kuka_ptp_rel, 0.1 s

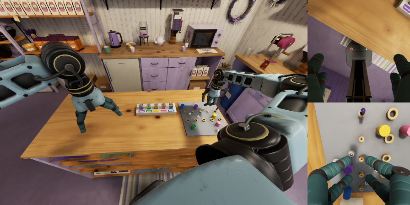R joints 49 98 -72 80 -79 68 11, 323 -620 112, 1 2 -100, -86 51 0, 21, tips 19 -19 132, 19 19 131, -19 19 132, -19 -19 132. L joints 104 18 -86 96 -76 97 -11, 409 8 313, 0 0 -100, 0 -100 0, 112, tips 19 66 131, 19 -66 131, -19 -66 131, -19 66 131. Torso joints 833. Head -33 47. Camera 111 -38 636, 57 -37 -73, -54 -84 0

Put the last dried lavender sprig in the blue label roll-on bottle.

R: PTP_REL {A1 -0.55, A2 -0.27, A3 -1.09, A4 -2.79, A5 1.58, A6 -0.77, A7 -3.03}
R: GRIP(21.6)
